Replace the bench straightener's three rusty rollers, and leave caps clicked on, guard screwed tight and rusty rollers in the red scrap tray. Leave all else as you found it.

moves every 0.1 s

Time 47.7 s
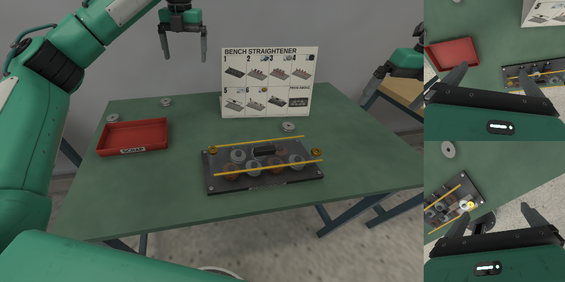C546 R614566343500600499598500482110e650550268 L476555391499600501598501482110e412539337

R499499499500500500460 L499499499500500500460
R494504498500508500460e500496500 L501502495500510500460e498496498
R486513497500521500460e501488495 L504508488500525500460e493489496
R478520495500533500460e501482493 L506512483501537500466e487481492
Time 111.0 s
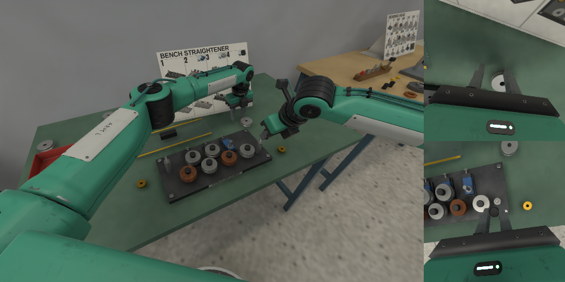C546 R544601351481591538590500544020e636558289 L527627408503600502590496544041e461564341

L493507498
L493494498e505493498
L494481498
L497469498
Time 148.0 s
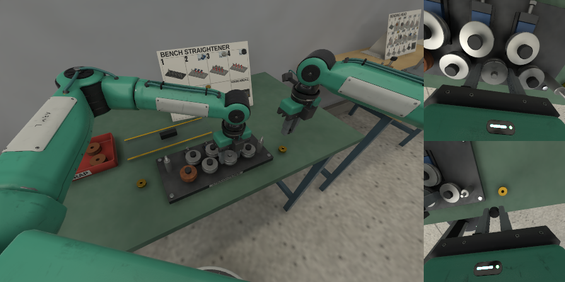C546 R563600355500600500590500544020e631553293 L513621342500600500590500544055e422555341

L500500500500500500509
L500500499
hold
L499497499
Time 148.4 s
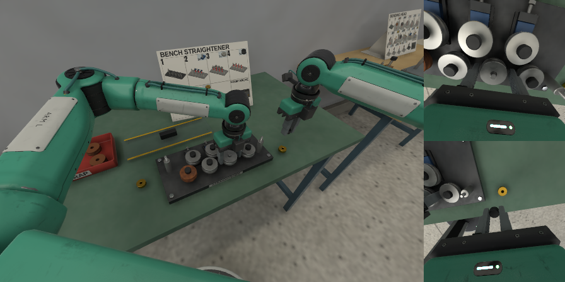C546 R563600355500600500590500544020e631553292 L513621342500600500590500544062e422555341

L499487499
R497498499 L498476499e497485499
R487496496 L494469499
R475494492 L488469501
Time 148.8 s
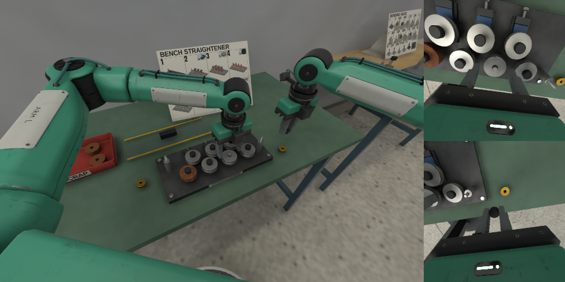C546 R560599354500600500590500544020e630553293 L511611342500600501590500544062e421549340

R462493490 L473477505
R454494488e476494520 L458485508
R450496487 L450489510
R451497487 L449491509499500500500
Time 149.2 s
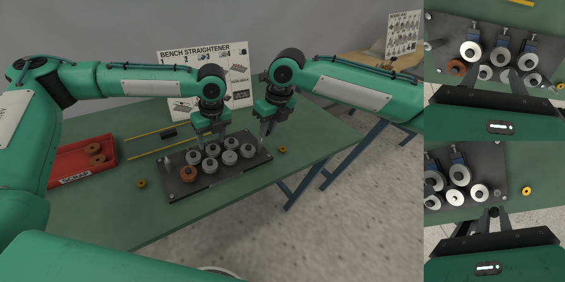C546 R541598349501600500590499544020e622551301 L495605345500600501590500544062e406547336

R453501487 L451492508e456499482
R454506487 L452492509500500500500e458499480
R459514488 L453492508e459499478
R464520489 L455492508
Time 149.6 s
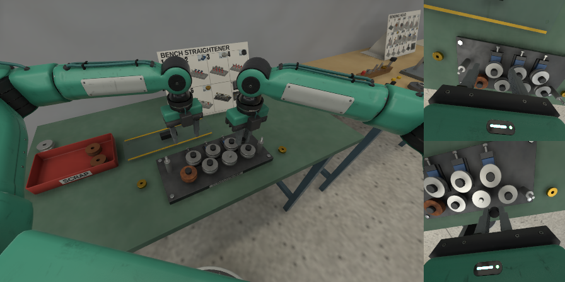C546 R522603344501600500590499544020e609552309 L474603349500600500590500544062e387547327

R473520492500499501500 L463493507
R481517494 L473494505
R491510496 L487496502
L497498499
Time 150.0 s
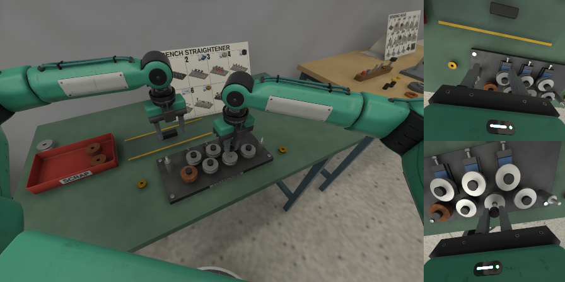C546 R515609343500600500590500544020e603557312 L464601351500600500590500544062e378547320

hold
hold
hold
hold
R501499499 L501499499
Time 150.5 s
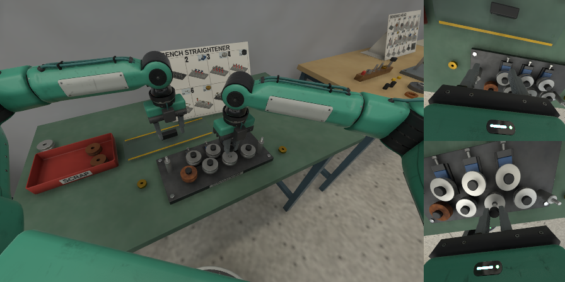C546 R515609343500600500590500544020e603557312 L464601351500600500590500544062e378547320

L502499499
hold
R501499499
hold
R501499499
R501503499
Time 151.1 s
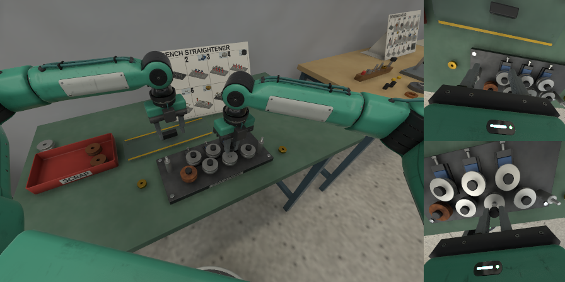C546 R515609343500600500590500544020e603557312 L464601351500600500590500544062e378547320

R501510499500501500500
R501514499
R501514499
R501511499
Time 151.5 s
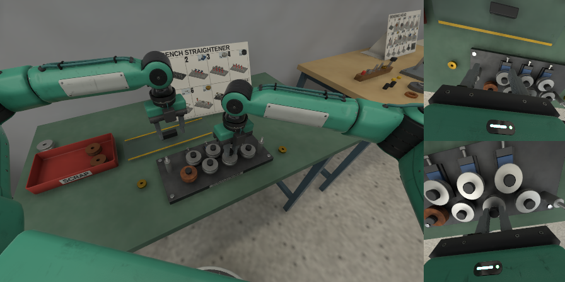C546 R516615343500600500590500544020e603560312 L464601351500600500590500544062e378547320

R501510498
R501509498
R501509499
R501507499
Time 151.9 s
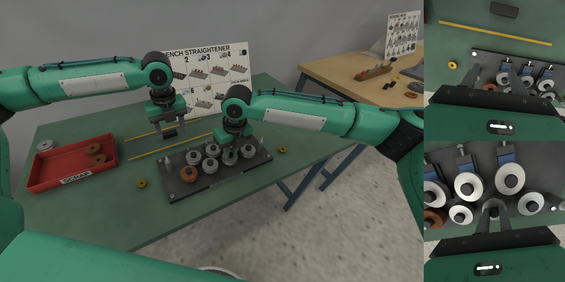C546 R516617343500600500590500544020e603562312 L464601351500600500590500544062e378547320

hold
hold
R501505499499500500514 L489499503
R501503499 L475499505
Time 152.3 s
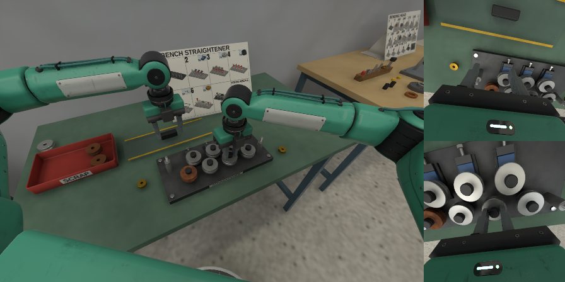C546 R515617343500600500590500544025e603562312 L463601351500600500590500544062e377548320

L463499507
R500500499 L456498507e473502475
R500489499e500492500 L455498508e474502474
R498476498 L458499507e479503477
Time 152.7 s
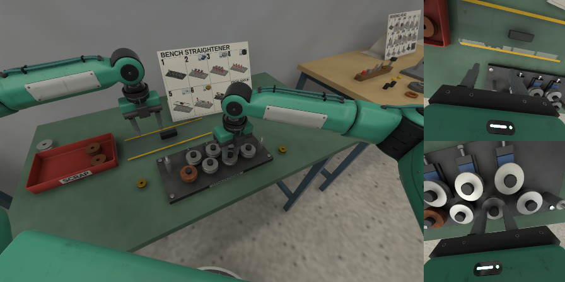C546 R516616343500600500590500544034e603560312 L445601355500600500590500544062e365549309

R486473492 L466499505499500500500
R472480484 L475499503
R461491479 L487499502
R454498477
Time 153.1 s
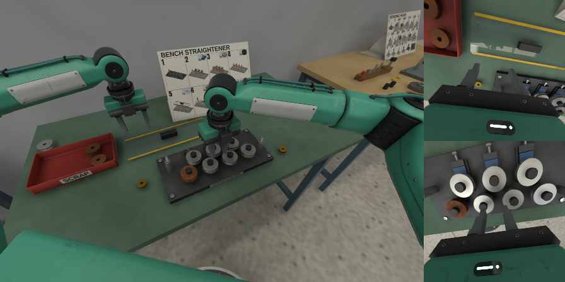C546 R502608336500600500590500544034e595556315 L434601357500600499590500544062e360550302

R452501476 L500499499
R454501476 L501499498
R463500480e464498507
R472500484
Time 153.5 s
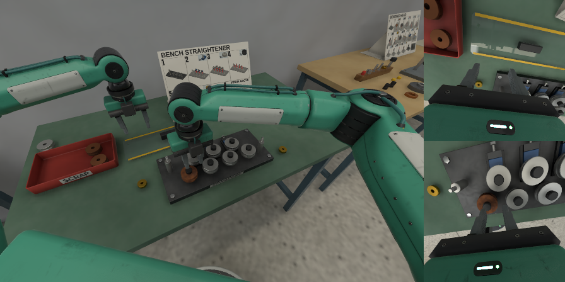C546 R484608327500600500590500544034e578556319 L434601356500600499590500544062e360550302

R486499492
hold
R501499499
hold
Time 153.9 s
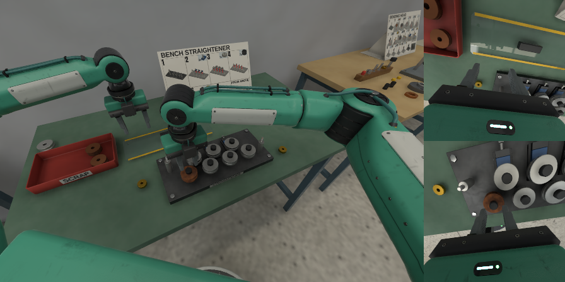C546 R482608326500600500590500544034e574556320 L434601356500600499590500544062e360550302

R500501498
R500508499
R500516499500499500500
R500519499
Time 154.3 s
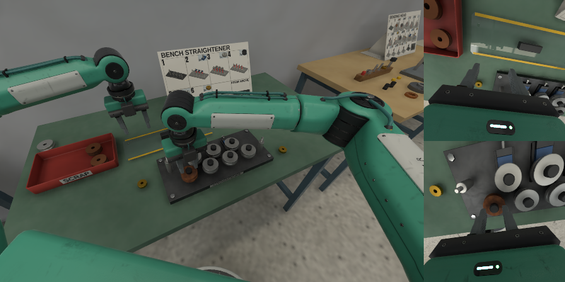C546 R482613326500600499590500544034e574558320 L434601356500600499590500544062e360550302

R500517498
R501509498
hold
R501499499
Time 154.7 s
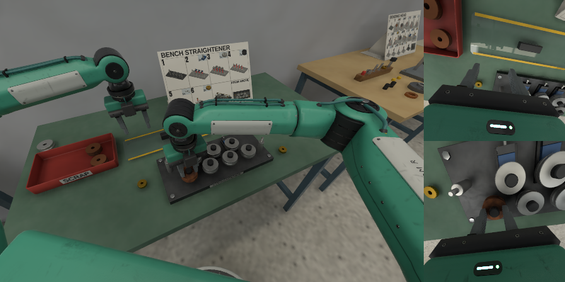C546 R482617326500600500590500544034e574561320 L434601356500600499590500544062e360550302

R501499499501500500474
hold
R501499499500500500500
hold
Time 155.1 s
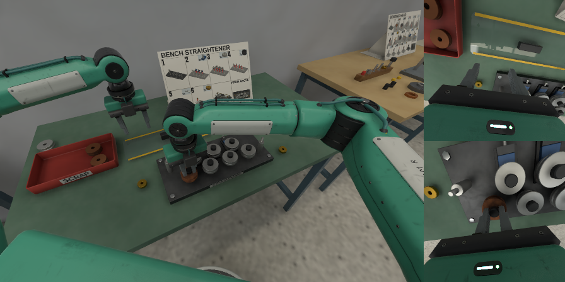C546 R482617326500600500590500544020e574561320 L434601356500600499590500544062e360550302

hold
hold
R500493499
R501485499 L503498498
R505475500 L513496490
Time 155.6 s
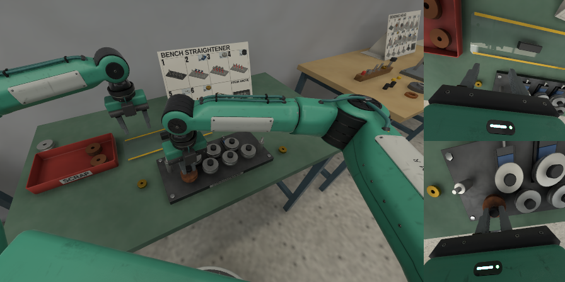C546 R482613326500600500590500544020e574559320 L435601356500600499590500544062e361550302

R511470502 L525494481
R527476505 L536494474
R541485509e535491493 L543495470
R549492511 L546498468e521494522
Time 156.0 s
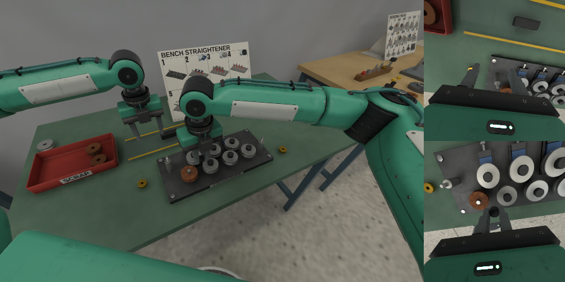C546 R494604329500600500590500544020e584554318 L450599345500600500590500544062e365549308

R550494511 L546500467501500500500e525494524
R549495511 L544503467e528494525
R548495512 L543507468500500500500
R547495512 L540515471
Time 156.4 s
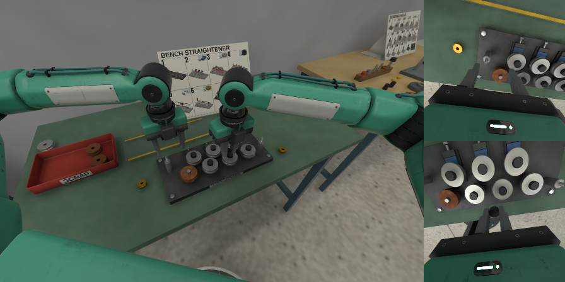C546 R515603335500600500590500544020e602554312 L469602332499600501590500544062e377546319

R545495510 L535523474
R537496508 L527524480
R527497505 L518519485
R514498502 L509510492
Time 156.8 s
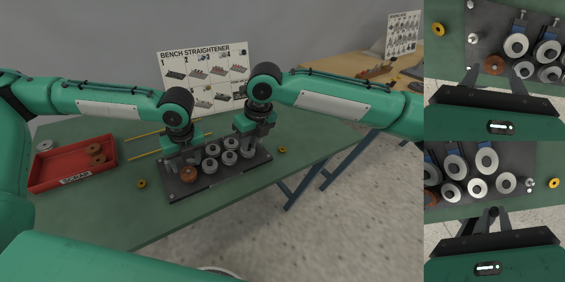C546 R529601338500600500590500544020e614554306 L479611325500600500590500544062e387550327

L503503497
L500500499
hold
L500500499
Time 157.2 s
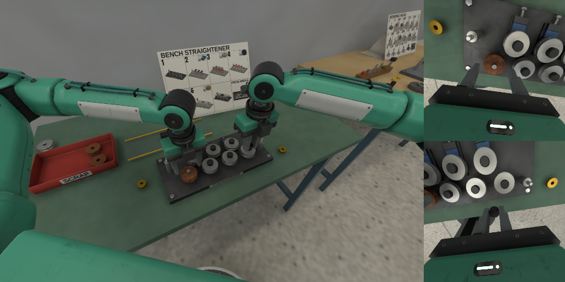C546 R529601339500600500590500544020e615554305 L479611325500600500590500544062e388551328

L500506499
L500512498
L500516498e501506501
L500516499
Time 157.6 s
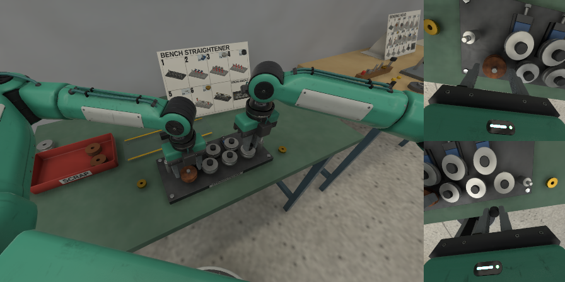C546 R529601339500600500590500544020e615554305 L479617325500600500590500544062e388552328

L500515499
L501513499
L501508499
hold
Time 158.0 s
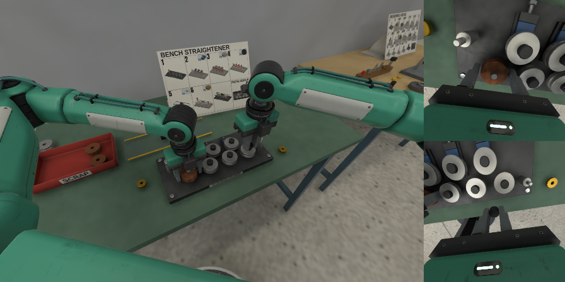C546 R529601339500600500590500544020e615554305 L479621325500600500590500544062e388555328

hold
L500499498500500500478
hold
L500499499
hold
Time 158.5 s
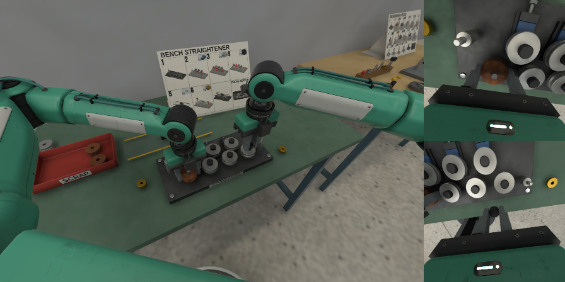C546 R529601339500600500590500544020e615554305 L479621324500600500590500544053e388555328

L500498499
L500491499
L500483499
L500476499
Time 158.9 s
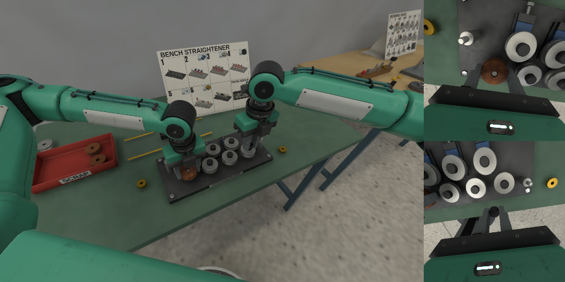C546 R529601339500600500590500544020e615554305 L479617324500600500590500544053e388554328

L500474499
L500475499
L501479499
L501487499
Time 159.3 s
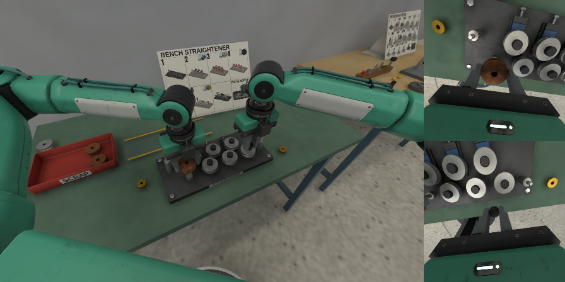C546 R529601339500600500590500544020e615554305 L479608324500600500590500544053e388549327

hold
hold
hold
L489487501e490494493
L476477503e475488483
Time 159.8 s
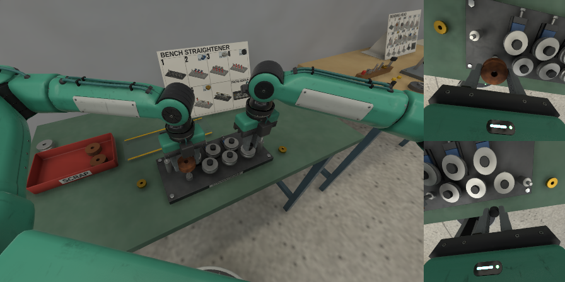C546 R529601339500600500590500544020e615554305 L479608324500600500590500544053e386548326

L463473505
L454476506
L448481508
L447488508
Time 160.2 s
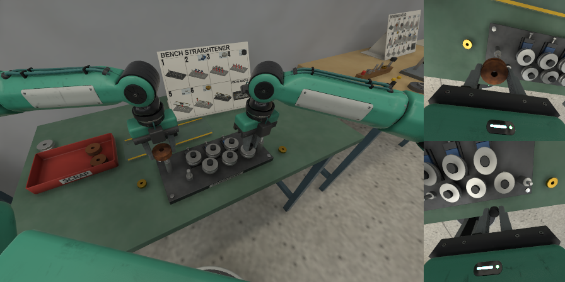C546 R529601339500600500590500544020e615554305 L459597328500600500590500544053e369546312

L446493509
L445496509
R501499499 L445499508
L445501509
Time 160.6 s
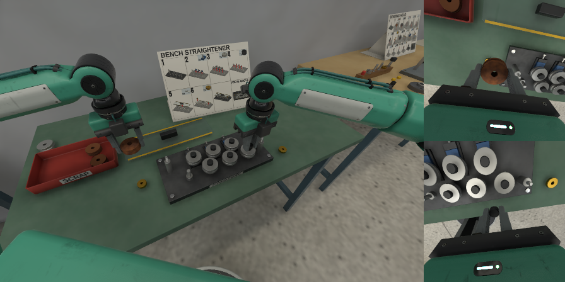C546 R530601339500600500590500544020e616554305 L436596331500600500590500544053e353551292

L446501509
L445501509
L446500508501501500500
L446500508
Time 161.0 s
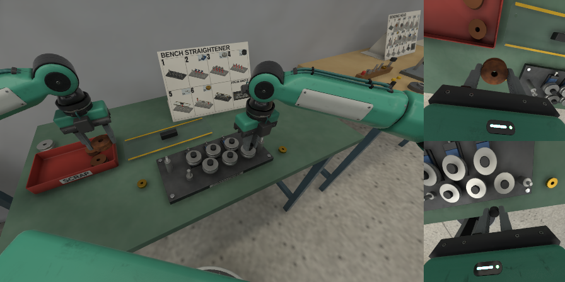C546 R530601339500600500590500544020e616554305 L413597335500600500590500544053e345555274

L445501508
L446501509
L446500509
L447501509
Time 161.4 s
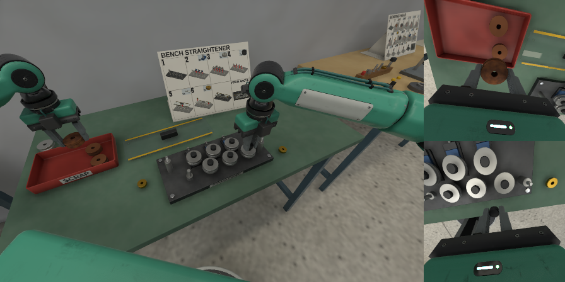C546 R530601339500600500590500544020e616554305 L389598339500600500590500543053e342557261

L447504508
Re499501502 L448509508e498505488
L454518507e500505492
L461527507e500503495
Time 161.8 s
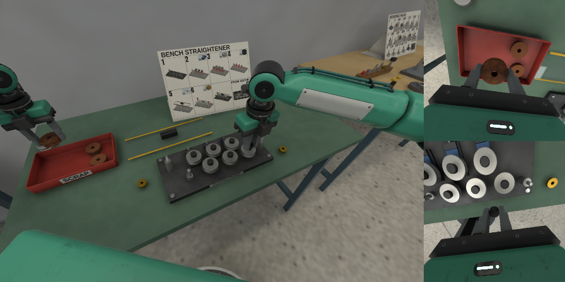C546 R530601339500600500590500544020e616554305 L367603342500600500590500543053e341558254

L471528505e501500497
L480522503e501501500
L491511501
hold
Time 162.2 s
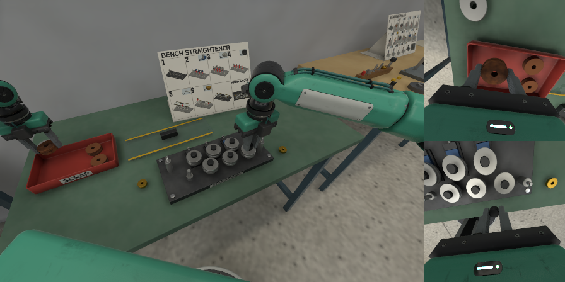C546 R530601339500600500590500544020e616554305 L358613344500600500590500543053e341559253

hold
hold
hold
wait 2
L501497500
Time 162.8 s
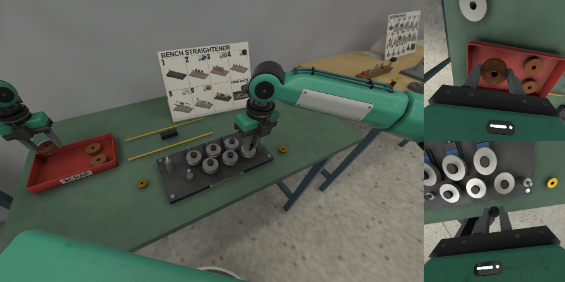C546 R530601339500600500590500544020e616554305 L358613344500600500590500543053e341559253

hold
hold
hold
L504510497500499500500
L506523496
